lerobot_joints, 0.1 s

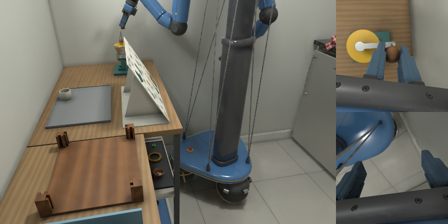R joints 0 -36 86 0 -45 130, 142 -216 723, 10 0 -100, 76 -64 8, 94. L joints 31 -1 134 -12 -107 -160, 385 452 1119, 26 39 -88, 84 -55 0, 24. Torso joints 827. Base. Camera -1151 990 1420, 77 -42 -49, -48 -87 -2
{"right_j1.pos": 0.1, "right_j2.pos": -35.7, "right_j3.pos": 86.4, "right_j4.pos": 0.1, "right_j5.pos": -44.9, "right_j6.pos": 129.6, "right_grip.pos": 100, "left_j1.pos": 31.0, "left_j2.pos": -0.8, "left_j3.pos": 133.5, "left_j4.pos": -12.2, "left_j5.pos": -107.0, "left_j6.pos": -160.5, "left_grip.pos": 26, "t1.pos": 826.9, "forward.pos": 0.0, "left.pos": 0.0, "turn_left.pos": 0.0}

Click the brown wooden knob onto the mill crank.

{"right_j1.pos": -0.1, "right_j2.pos": -35.7, "right_j3.pos": 86.4, "right_j4.pos": 0.1, "right_j5.pos": -44.9, "right_j6.pos": 129.8, "right_grip.pos": 100, "left_j1.pos": 31.6, "left_j2.pos": 0.5, "left_j3.pos": 131.5, "left_j4.pos": -11.9, "left_j5.pos": -106.2, "left_j6.pos": -160.7, "left_grip.pos": 0, "t1.pos": 826.9, "forward.pos": 0.0, "left.pos": -0.1, "turn_left.pos": 0.0}
